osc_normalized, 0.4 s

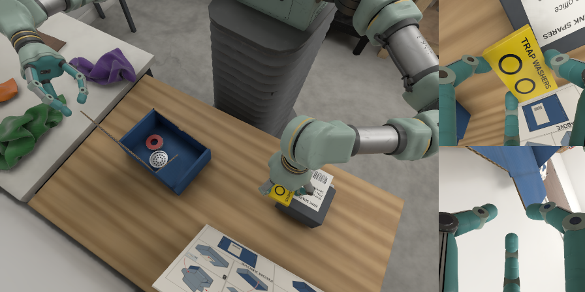R 660 -171 277, 28 90 -32, -41 42 81, 40, tips 0 -28 146, 24 14 146, -24 14 146. L 478 308 122, 0 0 -100, -12 99 0, 61, tips 0 48 146, 28 -17 145, -30 -17 145. Base. Camera 711 298 731, -33 -26 -90, -60 80 -1

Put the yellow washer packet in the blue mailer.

[0.000, -0.002, 0.000, 0.000, 0.000, 0.000, 0.43, 0.000, 0.000, 0.000, 0.000, 0.000, 0.000, 0.000, 0.000, 0.000, 0.065, -0.563, -0.018, -0.001, 0.001, 0.153, 0.36, 0.000, 0.000, 0.000, 0.000, 0.000, 0.000, 0.000, 0.000, 0.000, 0.000, 0.000, 0.000]
